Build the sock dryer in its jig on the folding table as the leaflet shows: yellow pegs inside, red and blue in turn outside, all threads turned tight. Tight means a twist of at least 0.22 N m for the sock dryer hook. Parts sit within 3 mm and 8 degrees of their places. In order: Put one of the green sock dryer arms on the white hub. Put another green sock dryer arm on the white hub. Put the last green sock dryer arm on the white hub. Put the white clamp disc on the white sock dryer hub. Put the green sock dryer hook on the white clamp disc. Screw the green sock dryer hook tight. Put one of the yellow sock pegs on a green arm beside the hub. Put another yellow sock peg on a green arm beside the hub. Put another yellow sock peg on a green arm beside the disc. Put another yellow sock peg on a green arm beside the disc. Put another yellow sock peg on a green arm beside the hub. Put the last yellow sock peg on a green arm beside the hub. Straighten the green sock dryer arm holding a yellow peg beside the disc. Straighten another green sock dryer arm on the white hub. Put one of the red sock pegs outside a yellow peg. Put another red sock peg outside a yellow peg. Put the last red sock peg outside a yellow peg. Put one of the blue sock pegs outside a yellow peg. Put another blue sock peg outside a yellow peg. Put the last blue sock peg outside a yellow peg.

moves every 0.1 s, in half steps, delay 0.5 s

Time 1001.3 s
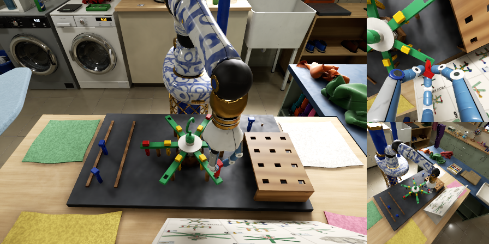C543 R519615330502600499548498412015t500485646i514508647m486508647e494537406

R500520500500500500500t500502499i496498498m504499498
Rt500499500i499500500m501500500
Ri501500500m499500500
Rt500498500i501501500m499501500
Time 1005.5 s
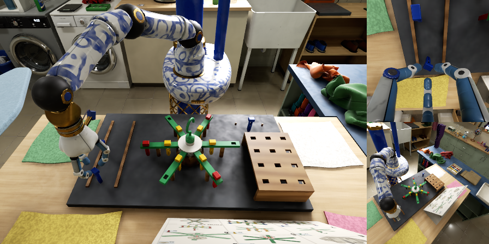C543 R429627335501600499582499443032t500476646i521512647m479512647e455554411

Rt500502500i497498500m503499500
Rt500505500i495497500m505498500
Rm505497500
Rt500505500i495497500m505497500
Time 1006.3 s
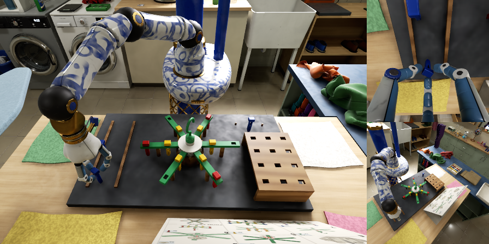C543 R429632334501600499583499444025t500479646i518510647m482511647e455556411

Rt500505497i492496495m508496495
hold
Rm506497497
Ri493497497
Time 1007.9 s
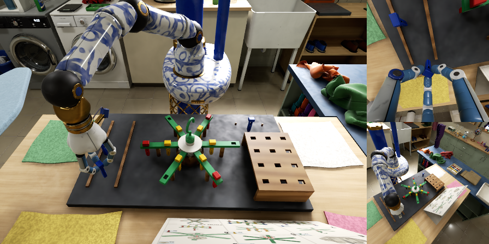C543 R438621334500600499567499426016t500484646i514508646m486508646e459549412

R581484494501568498500
R582486492501568498500
R581488491500566500500
R573492492500560500500
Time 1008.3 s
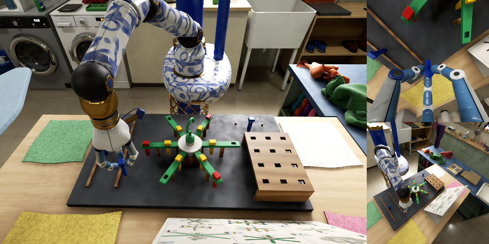C543 R455617332500600499524499403016t500484646i514508647m486508646e467542412

R555502494501546498500
R535508497499530497500
R516508499498514499500
hold
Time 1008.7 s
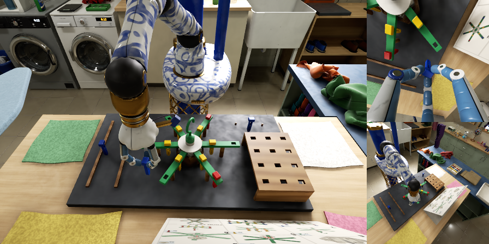C543 R472614330501600499475499403016t500484646i514508647m486508646e477537410

hold
hold
R500506500500500500500
R499516502499502502500
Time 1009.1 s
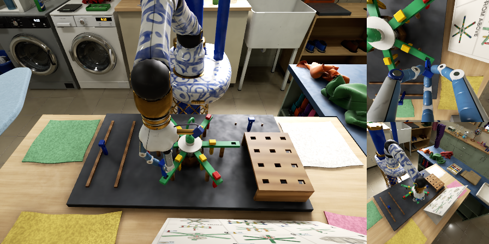C543 R483615329501600499448500415016t500484646i514508647m486508646e484536409

R499528502
R499536502
R500546500
R502552501
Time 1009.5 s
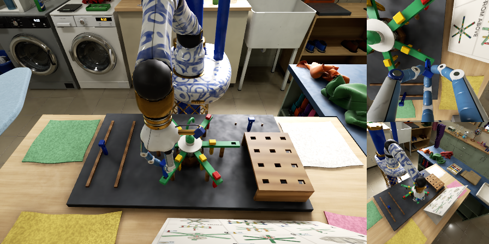C543 R483615329501600499447499415016t500484646i514508647m486508646e484536409

R502542501e490516488
R500526500500500500500t500503499i495498498m505497498
R500514500t500501499i498499499m502499499
Rt500499500i501500500m499500500
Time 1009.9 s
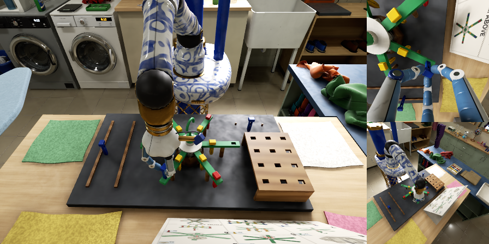C543 R483621329500600499447499416016t500484646i514508647m486508646e484537409

Rt500499500i501501500m499501500
Rt500498500i502501500m499501500
Rt500497500i502501500m498501500
Rt500493501i505503500m495503500
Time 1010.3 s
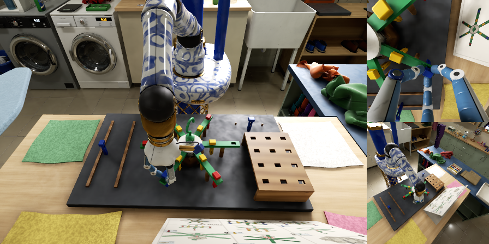C543 R483629329500600499446499416017t500483646i514508647m486508647e483540407

Rt500492501
Rt500492501
hold
Rt500496501
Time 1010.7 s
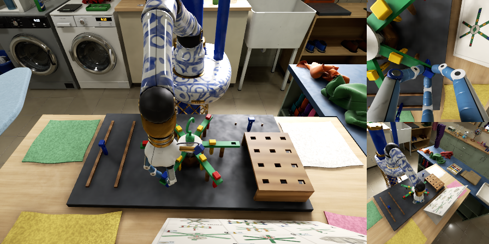C543 R483629329500600499446499416020t500482646i516509647m484509647e483540406

hold
hold
R493482505500502500500
R481464511500504500500t500499500
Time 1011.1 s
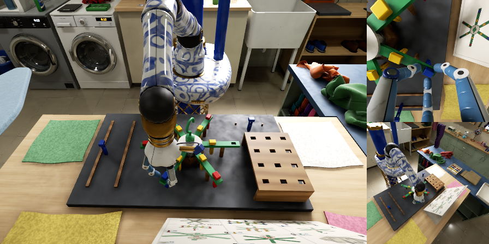C543 R483629329500600499447499416032t500475646i520511647m480511647e483540406

R456458525500510500500t500502500
R431466539500518500500t500503500
R412484550501522498500t500503500
R402498556503524499500
R400506557502524501500
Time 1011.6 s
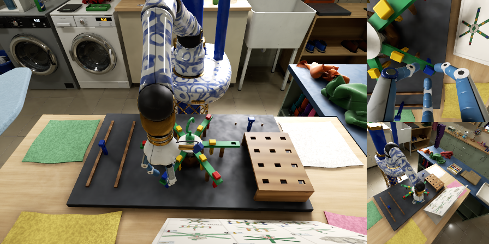C543 R482627330500600499446499416034t500472647i520512647m479512647e482539407

R399508559502526501500
R402510558500526500500
R400510557500526500500
R400510557500524500500
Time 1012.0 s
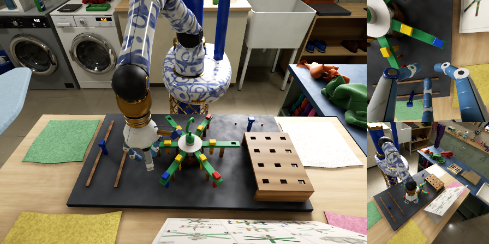C543 R467622338501600499435499424032t500475647i520512647m479512647e478533414

R405510555502524501500
R425508543502518501500e468504520
R450506529500512500500
R475502514500506500500
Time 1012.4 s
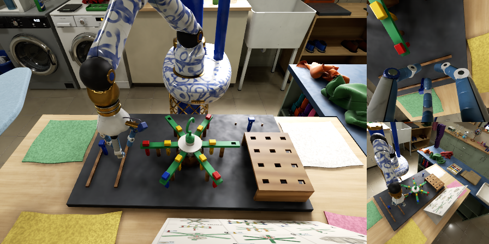C543 R446624350500600499422499437032t500476647i520512647m479512647e470529421

R493500505
hold
hold
R500514500
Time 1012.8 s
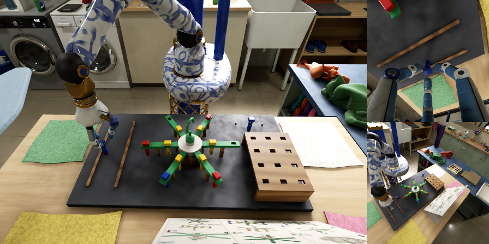C543 R429625360500600499414500449032t500476647i520512647m479512647e463529426

R501526498500498500500
R501530498
R502524501
R501516503
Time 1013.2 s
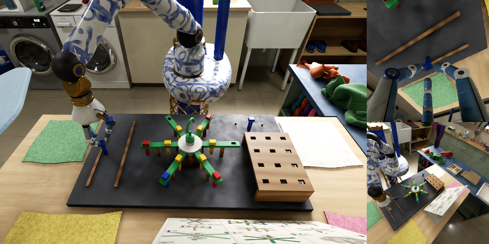C543 R426626362500600499413500451032t500476647i520512647m479512647e461529427

hold
R500500500
Rt500504500i497498500m503498500
Rt500506500i495497500m505497500
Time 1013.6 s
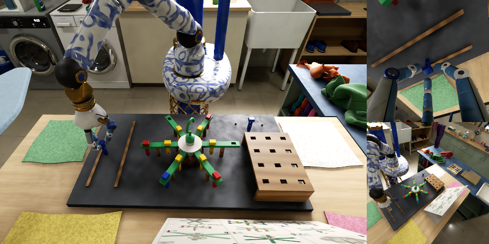C543 R426631362500600499413500450032t500476647i520512647m479512647e460531426

Rt500506500m505497500
Rt500506500i495497500m505497500
Rt500506500i495497500m506497500
Rt500506500i495497500
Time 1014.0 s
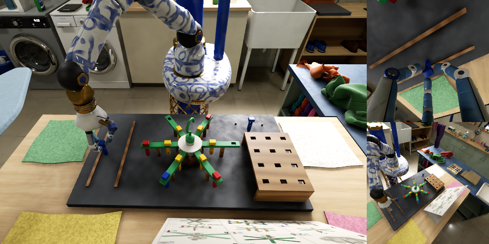C543 R426632362500600499413500450032t500476647i520512647m479512647e460532425

Rt500503498i496498497m505497497
Rt500506496i492495495m508495494
hold
Ri493496496m507495496
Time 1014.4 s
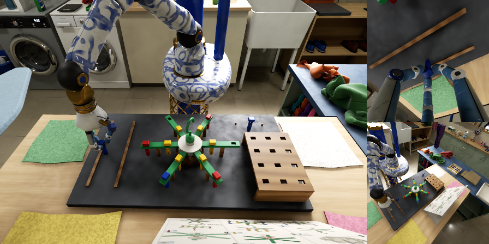C543 R426632362500600499413500450019t500483647i515509647m484509647e460532425

hold
hold
R516492508500494500500
R538484519500488500500
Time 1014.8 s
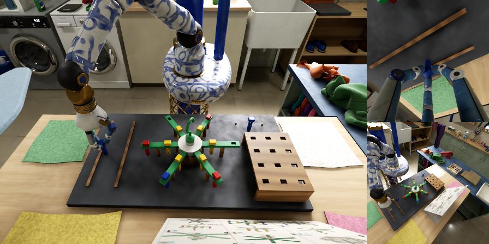C543 R426632362500600499413500450017t500484647i514508647m486508647e460532425

R562472533500482500500
R581464543503476499500
R592460548503472499500
R597460548503472499500
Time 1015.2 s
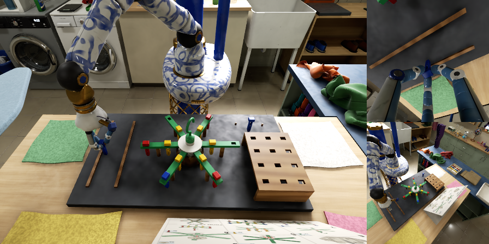C543 R426632362500600499413500450016t500484647i514508646m486508646e460532425

R597460548504472497500
R596460550504470497500
R596460550504470497500
R596462550502472496500
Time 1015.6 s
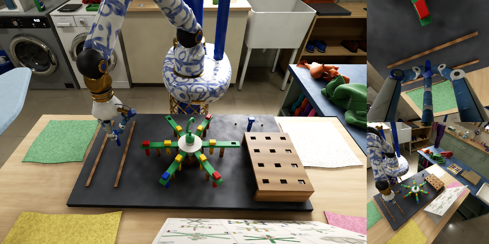C543 R440626369500600499422500438016t500484647i514508646m486508646e467523432

R590470547502474496500
R580482542504476497500
R561500530504482497500
R541514521504488497500
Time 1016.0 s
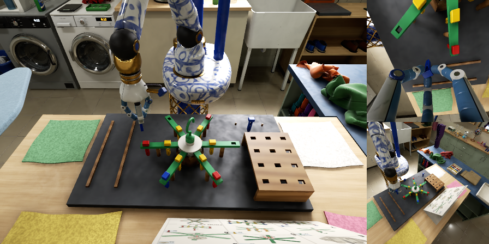C543 R461618380500600500437500422016t500484647i514508646m486508646e479512443

R520512510
R505504503
hold
hold
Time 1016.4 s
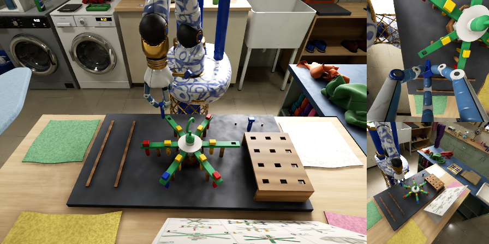C543 R477613388500600501451501413016t500484647i514508646m486508646e491506454

R500506500500498500500
R500516500500496500500
R500528500
R500536500
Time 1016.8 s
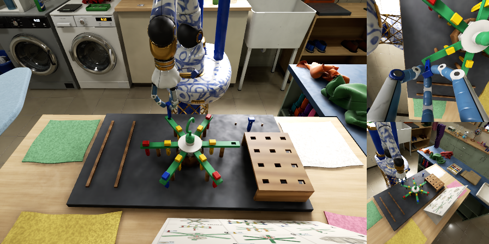C543 R482615391501600502455503411016t500484647i514508646m486508646e492505455

R500546500
R502552501e475514470
R502544501e477512475
R500528500t500504498i496498498m505496498
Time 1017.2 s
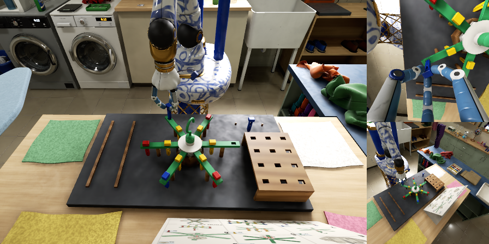C543 R482617391501600503457503410016t500484647i514508646m486508646e491506454

R502512501t500501499i498499499m502499499
Rt500499500i501500500m499500500
Rt500499500i502500500m499501500
Rt500498500i502501500m499501500
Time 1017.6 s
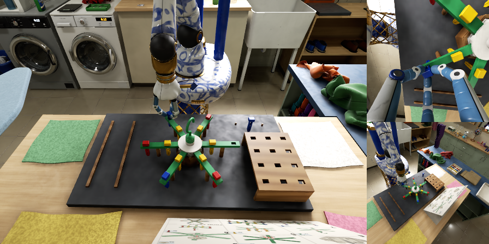C543 R482627391501600503457503410016t500484647i514508646m486508646e487508448

Rt500498500i503501501m498501500
Rt500494500i506503501m496503500
Ri508504501
Ri508504501
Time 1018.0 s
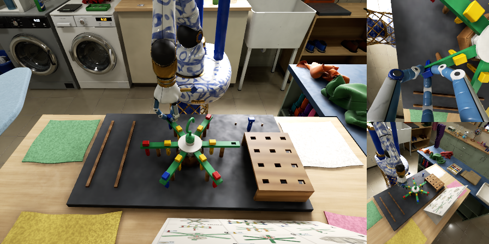C543 R482630391501600503457503410018t500483647i514509646m484508647e486509446

Ri507504501
hold
Ri505503501
hold
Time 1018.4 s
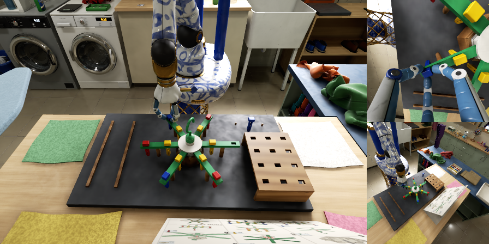C543 R482630391501600502457503410025t500479647i517510646m481510647e486509446

Ri503502501
Ri502501501
R501498498
R507484499i501500501
R518466500i500500501
R547460499499500502500i497498500
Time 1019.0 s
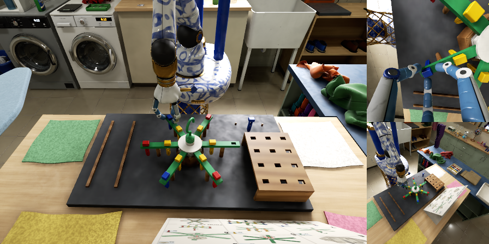C543 R482630391501600502457503410033t500476647i523513646m480512647e486509446

R577468498499502502500
R597482499i497499499
R605494501500502500500
R610504499498502499500
R613508498498504499500
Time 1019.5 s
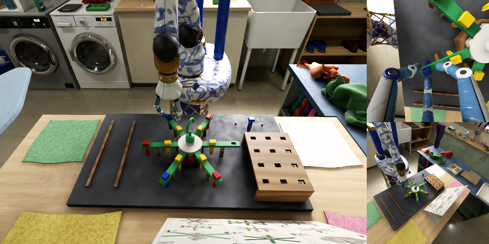C543 R485625391501600502457502410034t500476647i524514647m480512647e488508448

R614508499
R614508499499502497500
R614508499499502497500
R614508499498504499500e527518460
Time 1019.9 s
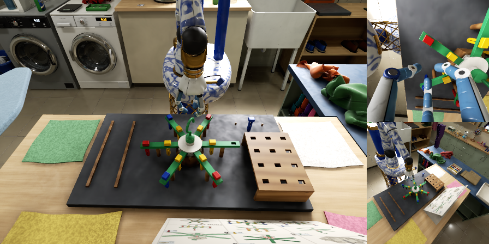C543 R503622391500600502456501410032t500476647i521512647m480512647e495506450

R613508498
R606508497497502496500
R585506500
R558504500498502499500
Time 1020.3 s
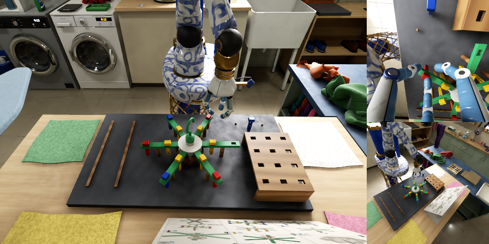C543 R527624391500600501454501411032t500476647i521512646m480512647e500508445

R530502499
hold
R500500500
hold
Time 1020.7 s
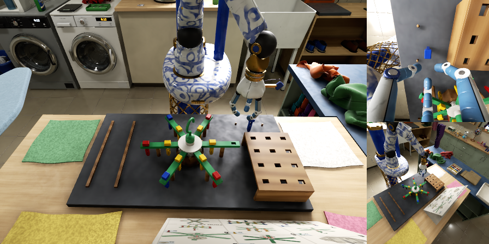C543 R551625390500600500452500412032t500476647i521512646m480512647e507512436

R500502500
R499514502501502498500
R499528502501504498500
R499532502500504500500
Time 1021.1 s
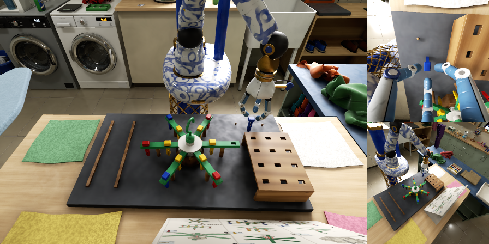C543 R559626390500600500451500413032t500476647i521512646m480512647e511514433

R499526502
R499514502
hold
hold
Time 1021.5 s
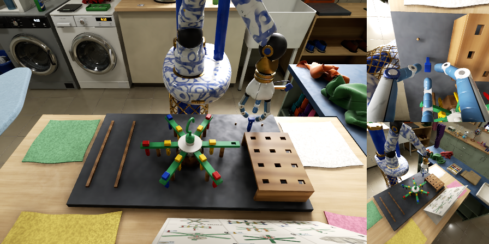C543 R559628391501600500450500413032t500476647i521512646m480512647e511514433

Rt500503500i498499500m503498500
Rt500505500i496497500m505497500
Rt500505500
Rt500505500i496497500m505497500
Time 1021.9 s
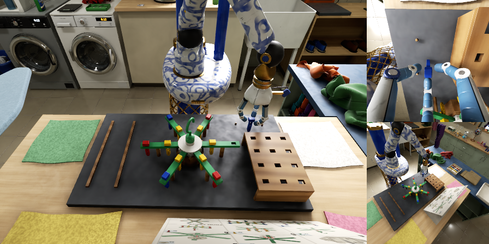C543 R559633391500600500449500414032t500476647i521512646m480512647e513516430

Rt500505500i496498500m505497500
Rt500505500i496498500m505497500
Rt500501500i499500500m502499499
Rt500503498i495497498m506497497
Rt500506497i492495496m508495495
Rm507496496
